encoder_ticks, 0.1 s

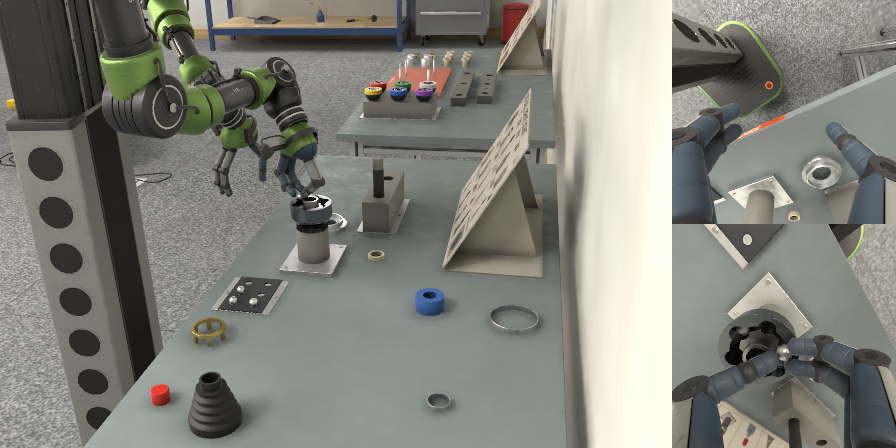R joints -65 1 88 -38 -101 -75, 295 80 139, 0 0 -100, -72 69 0, 8, tips 0 -14 128, 12 12 131, -12 11 131. L joints -58 -51 114 -39 -79 -60, 135 261 101, 0 0 -100, 65 76 0, 87, tips 0 53 145, 12 -51 147, -12 -51 147. Torso joints 837. Base. Camera 523 -1303 706, -11 91 -41, 99 9 -5
1311,2057,3054,1613,897,1194,8,0,-14,128,12,12,131,-12,11,131,1392,1464,3346,1609,1145,1368,87,0,53,145,12,-51,147,-12,-51,147,837,0,0,2048

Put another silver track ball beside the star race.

1311,2057,3054,1613,897,1194,17,0,-19,129,12,17,131,-12,17,131,1392,1464,3346,1609,1145,1368,87,0,53,145,12,-52,147,-12,-52,147,837,0,0,2048
